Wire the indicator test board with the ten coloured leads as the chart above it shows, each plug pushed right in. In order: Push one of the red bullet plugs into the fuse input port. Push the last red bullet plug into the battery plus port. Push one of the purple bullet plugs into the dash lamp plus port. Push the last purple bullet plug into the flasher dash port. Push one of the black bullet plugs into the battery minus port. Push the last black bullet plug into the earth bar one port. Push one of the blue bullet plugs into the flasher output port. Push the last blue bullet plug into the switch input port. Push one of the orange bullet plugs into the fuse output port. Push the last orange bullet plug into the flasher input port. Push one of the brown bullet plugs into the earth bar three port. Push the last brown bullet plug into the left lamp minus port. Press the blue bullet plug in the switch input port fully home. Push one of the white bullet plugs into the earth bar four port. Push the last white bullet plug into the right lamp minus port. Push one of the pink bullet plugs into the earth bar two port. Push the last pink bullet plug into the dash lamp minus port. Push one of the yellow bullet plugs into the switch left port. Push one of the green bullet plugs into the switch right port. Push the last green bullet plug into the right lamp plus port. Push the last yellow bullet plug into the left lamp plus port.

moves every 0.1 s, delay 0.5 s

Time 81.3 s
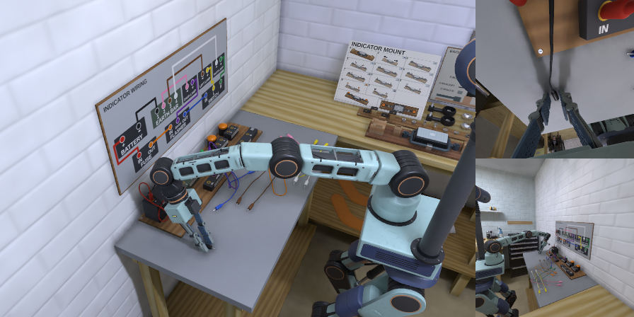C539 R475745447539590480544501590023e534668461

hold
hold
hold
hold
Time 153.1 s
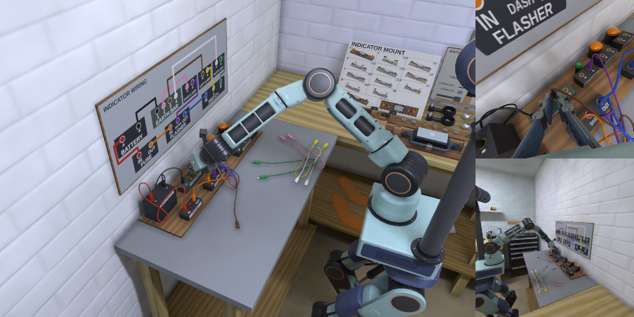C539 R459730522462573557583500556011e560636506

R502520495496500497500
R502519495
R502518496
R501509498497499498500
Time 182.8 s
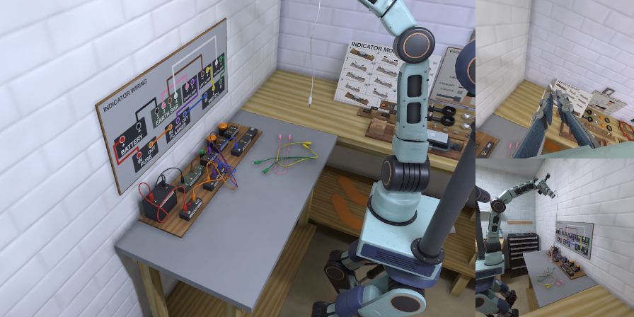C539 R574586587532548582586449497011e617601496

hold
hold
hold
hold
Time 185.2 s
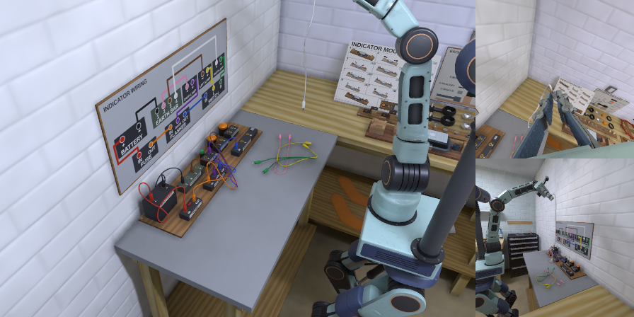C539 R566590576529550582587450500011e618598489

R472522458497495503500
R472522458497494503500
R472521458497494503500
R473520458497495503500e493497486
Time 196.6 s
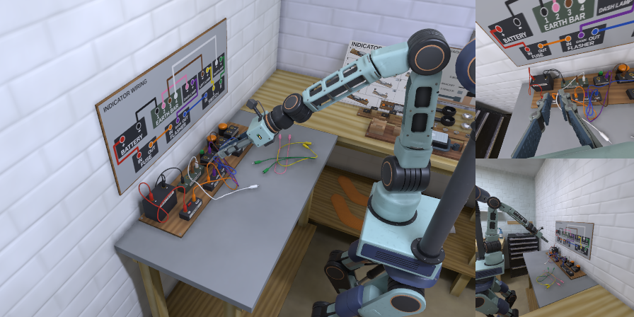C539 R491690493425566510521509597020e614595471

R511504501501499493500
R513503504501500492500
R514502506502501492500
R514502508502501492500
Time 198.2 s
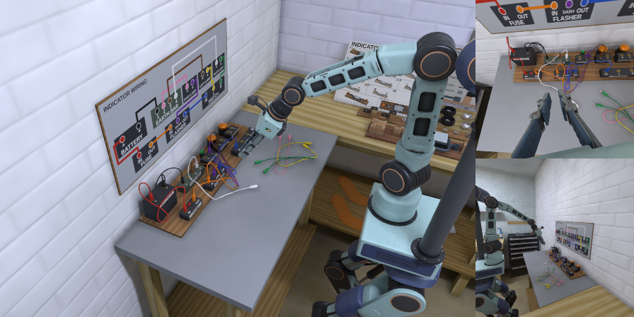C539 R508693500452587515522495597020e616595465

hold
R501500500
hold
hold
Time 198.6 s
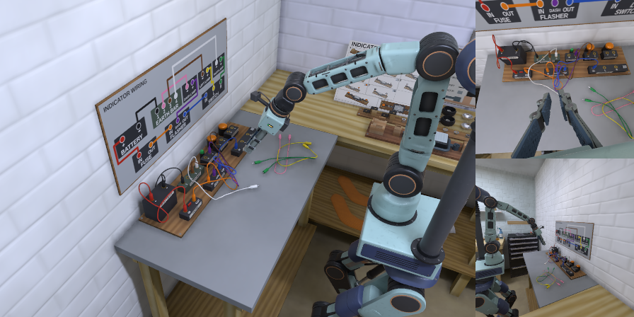C539 R512691505458588521527490596020e617595465

R500503501499499496508
R500506502499497491500
R499513504499495486500
R500519505498494483500
R501523506498494482500
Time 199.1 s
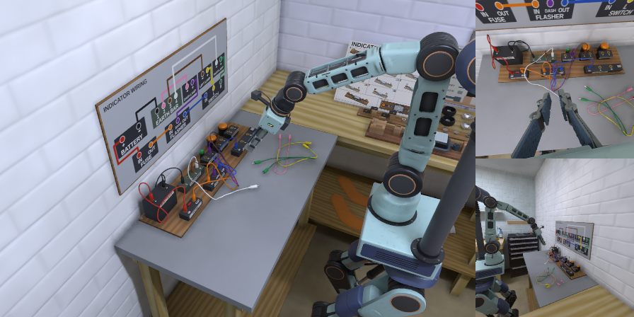C539 R513691506459588523528488595020e618595464

R502525506499494481500
R501526506499494481500
R500526506498494482500
R500526506498494482500
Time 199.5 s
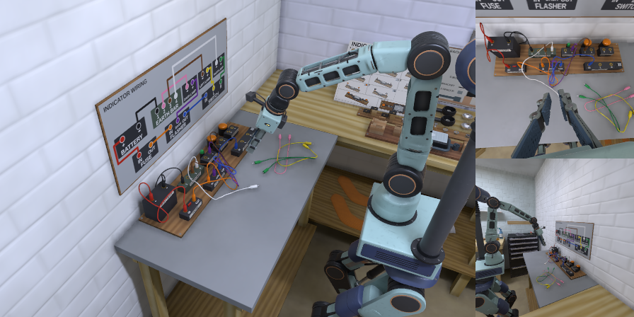C539 R513696508475595520520485597020e607596470

R500526505499494482500
R500527505499494481500
R500526505499494482500
R500527504498494482500
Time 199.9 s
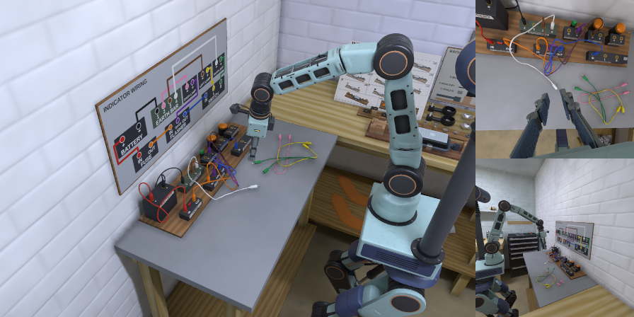C539 R513707511501599516506484598028e590602477

R500527504498494482500
R499528504498494481500
R498527503499493482500
R499525502499493482500
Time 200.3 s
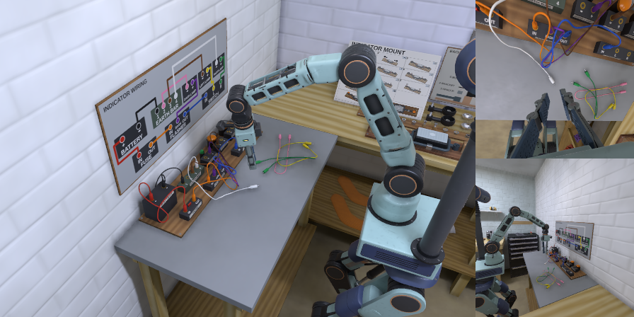C539 R513717513524596515495485599028e571614484

R499520502499494482500
R499514501499495485500
R499509500499497490500
R500503500500498495500
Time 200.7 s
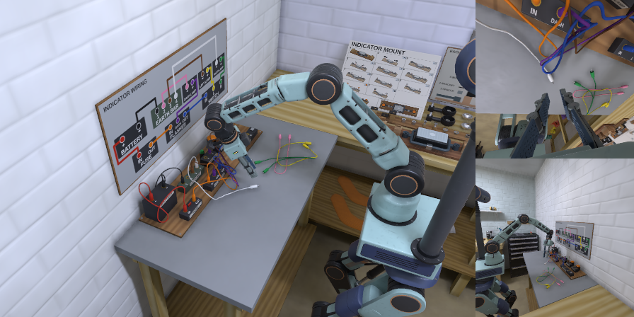C539 R513731515551584517480492598028e554632487

R500501501
hold
hold
R500508500500501501495
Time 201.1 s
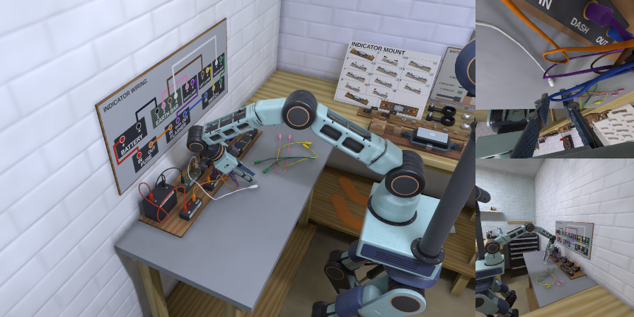C539 R512737515567572520473499596028e543649486

R500516499
R500518499500501501500
R499514499
R500509500
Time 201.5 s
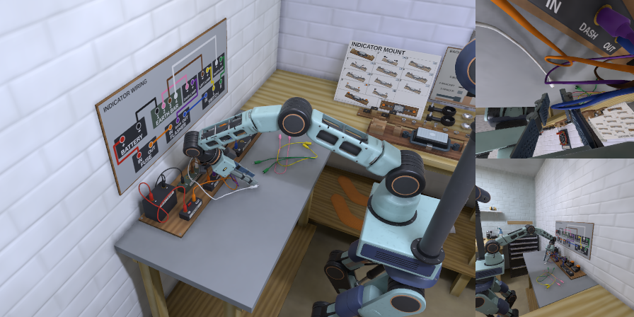C539 R512738515568571520472499596028e543651486

R500506501
hold
hold
R500501500500500500477
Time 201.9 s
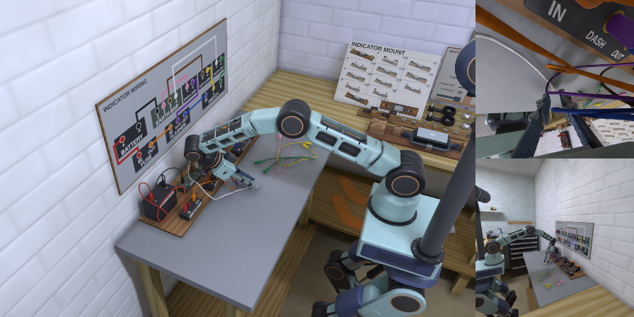C539 R512744515567571519473499596023e542654487

hold
hold
hold
hold
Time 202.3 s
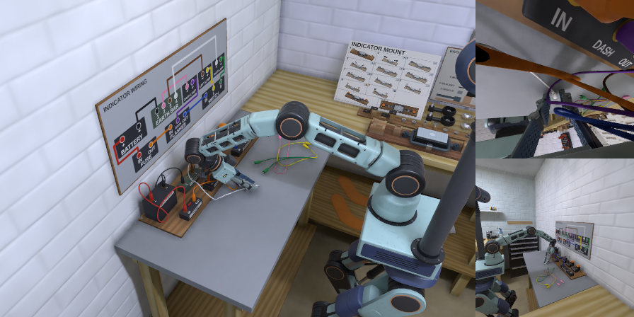C539 R512746515567571519473499596023e541654487

hold
hold
hold
R500494501
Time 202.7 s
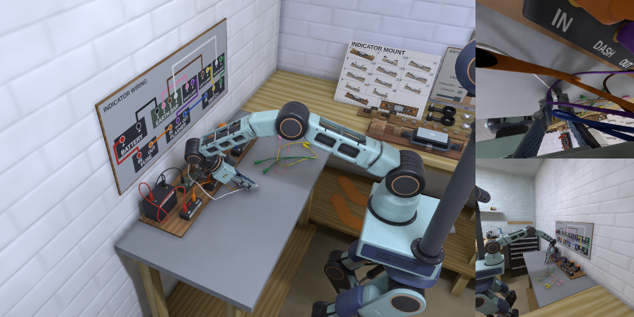C539 R512746515567571519473499596011e541655487

R500486503500500501500
R501474506500501506500
R503463508499503512500
R504454510499504515500
R504451513499504517500
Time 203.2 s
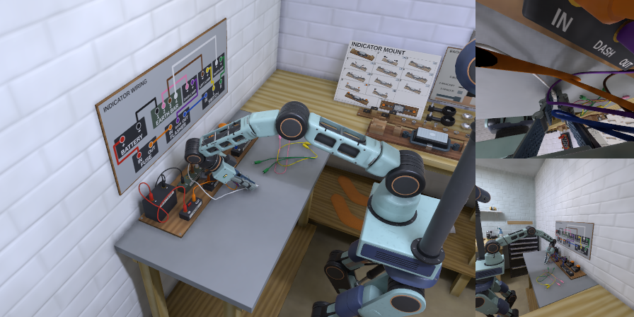C539 R512745515567571519473499596011e541654487

R504452518499504517500
R505455523499505517500
R505459530499505517500
R506464535499504517500
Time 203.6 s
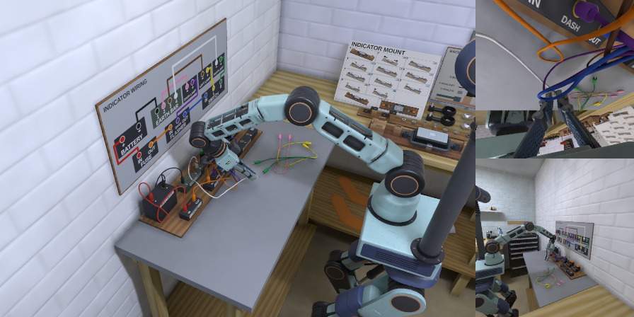C539 R513730519556581517477496597011e551636488

R506468540499504518500
R506471542499504518500
R506473543500504517500
R504475544500504517500
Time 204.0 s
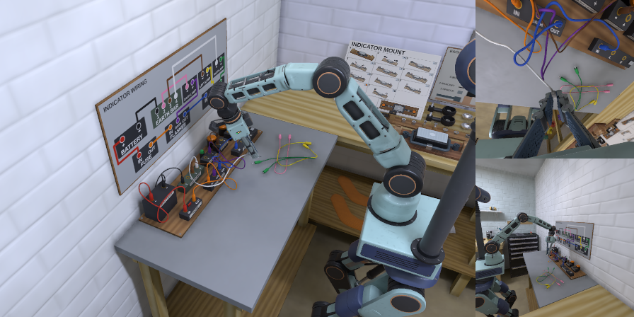C539 R515711528534593513485492598011e569618490

R498483546500504518500
R491492547500504518500
R484504545500505518500
R479514543500505518500
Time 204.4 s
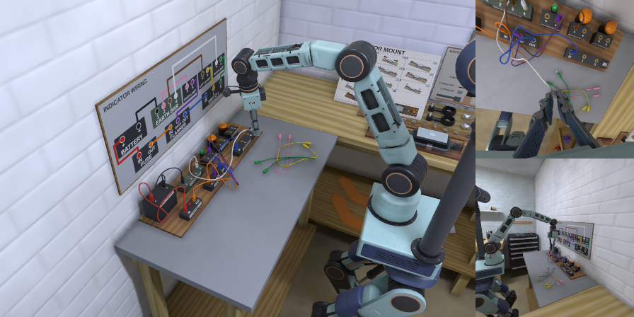C539 R517696548507599510494491599011e583610494

R475521538500504518500
R473525535500504518500
R473529534500505518500
R474532532500504518500
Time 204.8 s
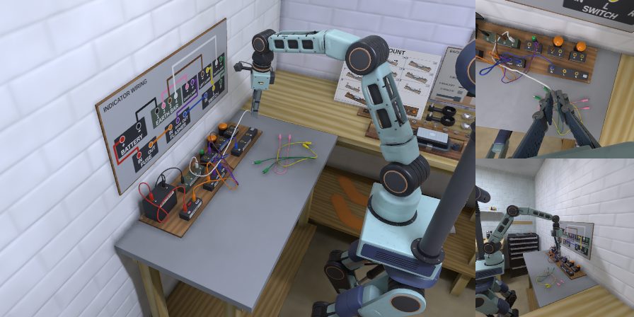C539 R513694568481598509503492600011e589610502

R476537528500504519500
R480541523500504519500
R486542515499504518500
R492539508499504517500
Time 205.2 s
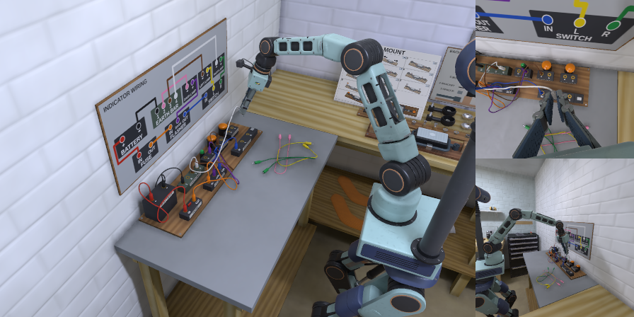C539 R501705583457590509511495599011e589618514

R496528503500503511500
R498517500
R498508497
R499503498
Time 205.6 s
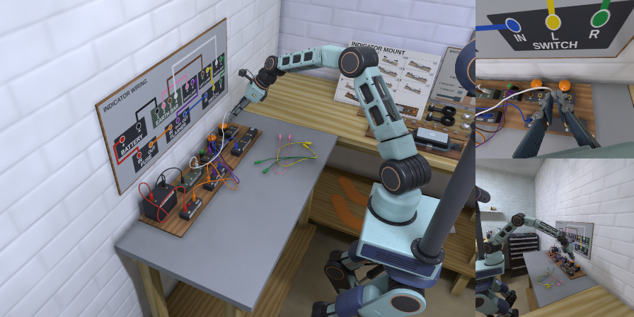C539 R494720592438578511517499599011e594629528

hold
hold
hold
hold
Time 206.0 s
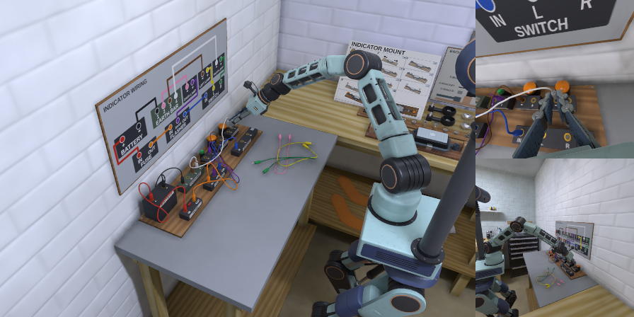C539 R493728593431571513519501598011e600634534

R500503499500500502500
R501506499500500503500
R501507499
R500506500
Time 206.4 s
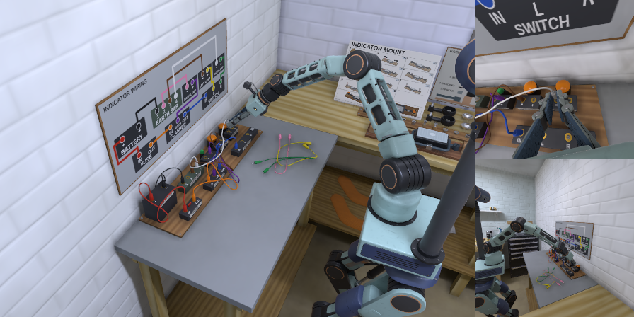C539 R493728593431571513519501598011e599634534

R500506500
R500506500
hold
hold
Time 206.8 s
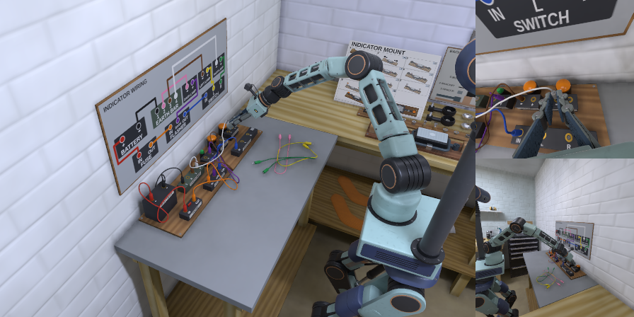C539 R493730592429569513519502598011e602636536

hold
hold
hold
R501508500499500499500
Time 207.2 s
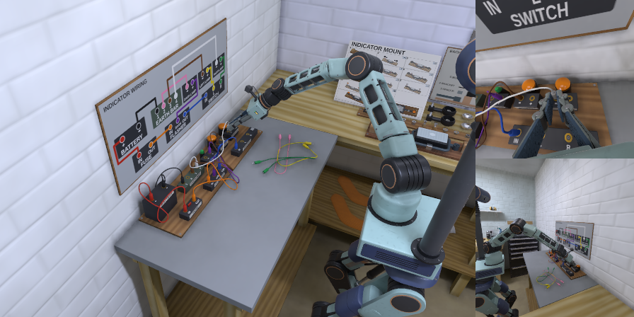C539 R493731592429569513519502598011e602637537

R502515500499500498500
R503519500499500497500
R504520500499500496500
R505520500
R504518500
R502510500499500497500
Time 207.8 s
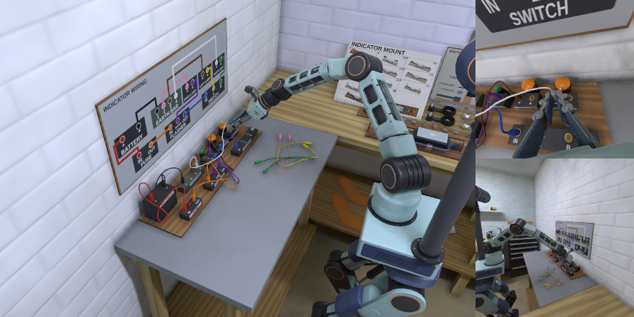C539 R493732592429570513519502598011e601638537

R500501500499500499500
R500499500
hold
R500499500
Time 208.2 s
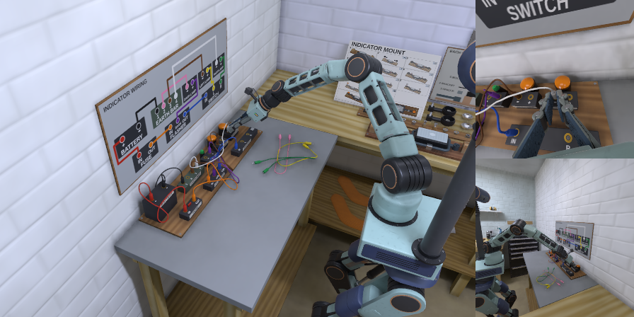C539 R493733592429569513519501598010e602639538

hold
hold
hold
hold
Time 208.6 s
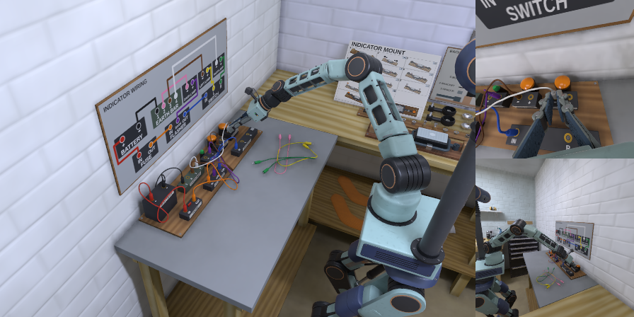C539 R493733592429570512519502598011e602638538

R500498500
hold
hold
R500498499500500501510
R500499499500500501509
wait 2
R501500500
R504497500
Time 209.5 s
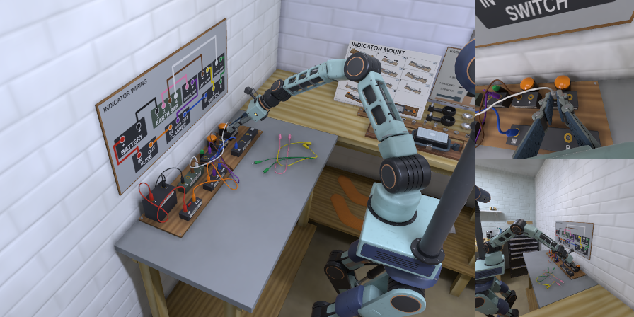C539 R493733592430570512519502598012e602638537

R508492499
R513487498
R516481497502497497500
R516476498506492492500
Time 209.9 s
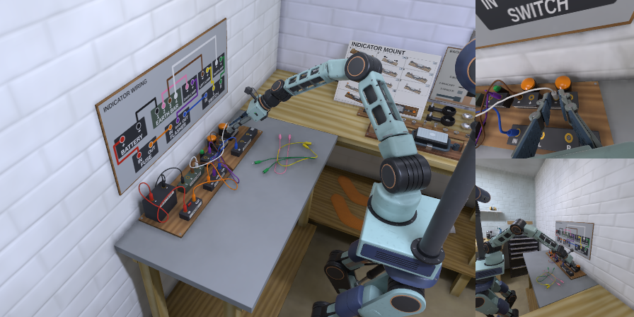C539 R493733592429570512519502598020e602638537

R514474498509489489508
R511472498509488488500
R510471499509488487500
R508470500509488487500
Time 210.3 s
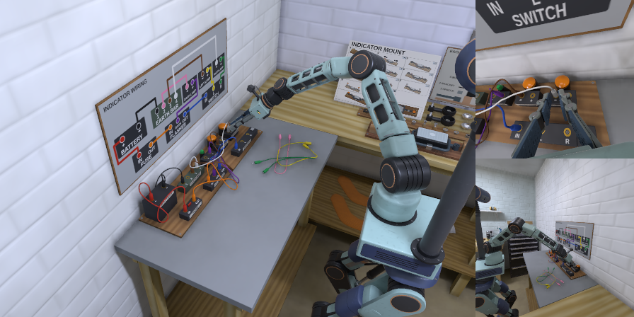C539 R497729592429570512519502598020e606633535

R509471500510488487500
R512474500509488487500
R517478500509488487500
R522484501509488488500
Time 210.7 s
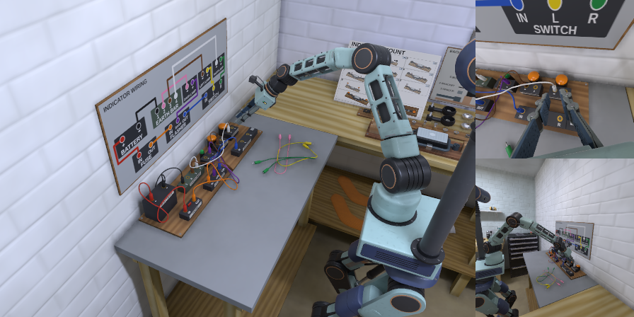C539 R504716591441580511500486599028e601624526

R525490502509488488500
R527496503509488488500
R527500503510488487500
R527504502509488487500
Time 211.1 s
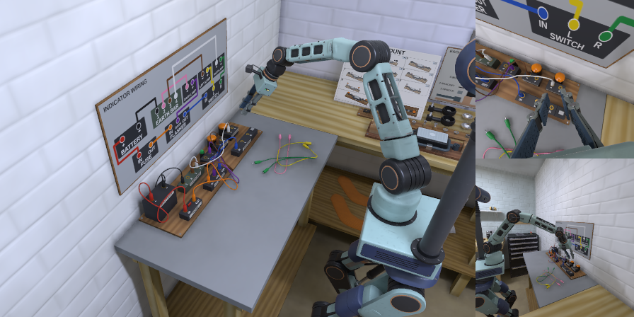C539 R509704591455588514478473594028e598618519

R526507502509488488500
R526511502509488488500
R524513502509488487500
R521517501509488487500
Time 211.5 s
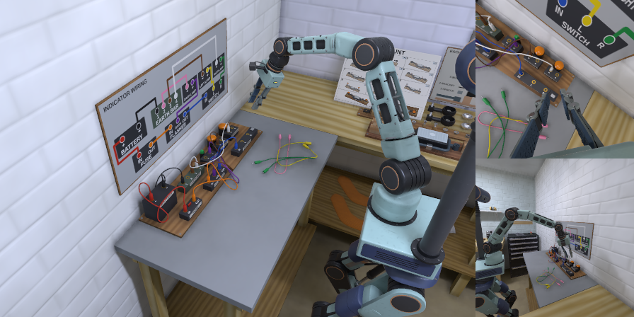C539 R521702592468592520456466583028e599614514

R518519502509488488500
R517521501510488488500
R515523501510488487500
R513524500510488487500
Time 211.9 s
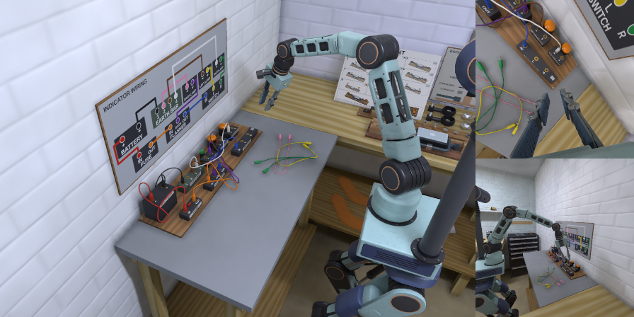C539 R530705593478594528438465570028e600611511

R512525500509489487500
R511526500509489488500
R509526501510488488500
R508526501510488488500
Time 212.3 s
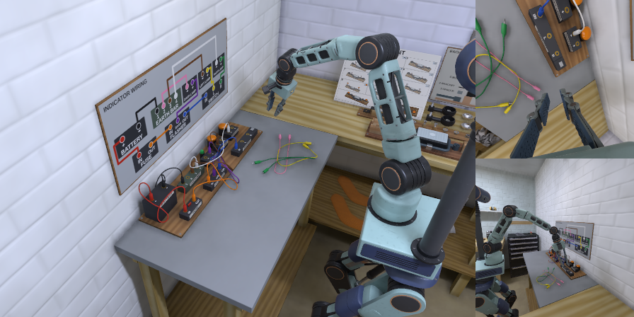C539 R539715594491591540419470550028e597611508

R506524499510488487500
R504522499510488487500
R501516499509490489500
R500510500507492492500e478510490
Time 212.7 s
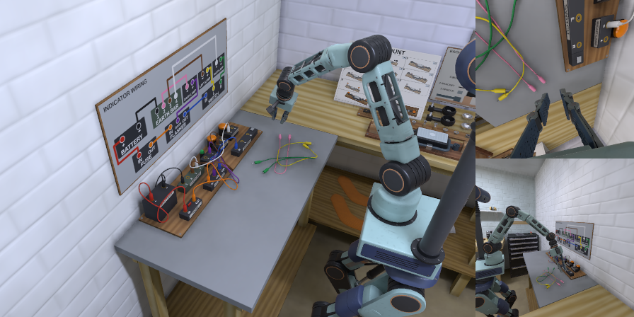C539 R544727594498586552407480530028e589612505

R500505500504495494500e488506494
R501502500502498497500e495503497
hold
hold
